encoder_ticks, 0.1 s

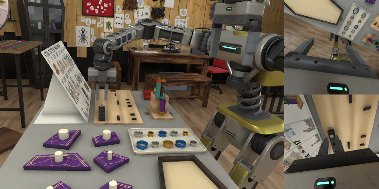R joints 100 30 -115 71 -75 74 -43, 548 -202 71, 0 0 -100, -98 18 0, 22. L joints 131 61 -95 114 122 -109 59, 328 252 319, 0 0 -100, 0 -100 0, 110. Torso joints 402. Base. Camera 728 706 383, -35 -89 -30, -94 35 7
3183,2389,744,2855,1194,2895,1564,22,3542,2737,970,3349,3441,803,2715,110,402,0,0,2048

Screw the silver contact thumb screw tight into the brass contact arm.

3164,2387,740,2851,1185,2878,1562,22,3542,2737,970,3349,3441,803,2715,110,402,0,0,2048
